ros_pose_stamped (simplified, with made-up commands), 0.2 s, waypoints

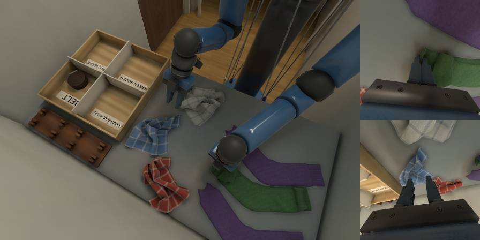R 389 -295 146, 40 -9 -91, 23 97 0, 30. L 511 -65 18, 0 0 -100, 38 93 0, 5. Base. Camera 660 -139 731, -33 -17 -93, -36 93 -4
right_pose: {position: {x: 0.3891, y: -0.2953, z: 0.1458}, orientation: {x: 0.111, y: 0.972, z: -0.022, w: 0.206}}
right_gripper: {position: 0.0301}
left_pose: {position: {x: 0.5114, y: -0.0645, z: 0.0178}, orientation: {x: -0.193, y: -0.981, z: -0.002, w: 0.000}}
left_gripper: {position: 0.0050}
base: {forward: 0.0000, left: 0.0000, turn_left: 0.000}

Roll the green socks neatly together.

left_pose: {position: {x: 0.5123, y: -0.0618, z: 0.0275}, orientation: {x: -0.193, y: -0.981, z: 0.025, w: 0.005}}
left_gripper: {position: 0.0067}
